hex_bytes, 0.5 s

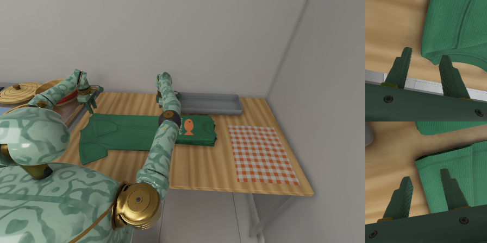R -95 643 778, -1 100 1, -5 1 -100, 40. L -532 643 801, -1 100 1, -6 1 -100, 40. Base. Camera 700, 1 68 74, 100 -1 0

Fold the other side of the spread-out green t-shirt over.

804A6461B800800800A338DBB615B8800800800A37800800800
